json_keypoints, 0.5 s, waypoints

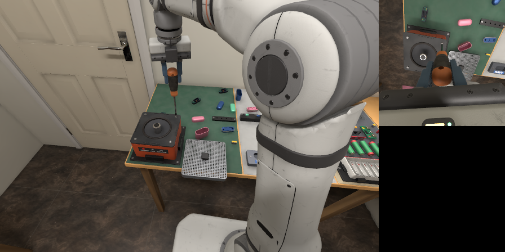R 472 281 274, 0 0 -100, 29 -96 0, 31. Base. Head 8 48. Camera 2 161 579, 66 9 -74, 14 -99 0
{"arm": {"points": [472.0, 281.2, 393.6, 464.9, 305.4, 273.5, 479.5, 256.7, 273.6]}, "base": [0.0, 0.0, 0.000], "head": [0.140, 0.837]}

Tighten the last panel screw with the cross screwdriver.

{"arm": {"points": [472.1, 283.5, 385.4, 480.3, 302.5, 265.4, 464.3, 264.1, 265.5]}}
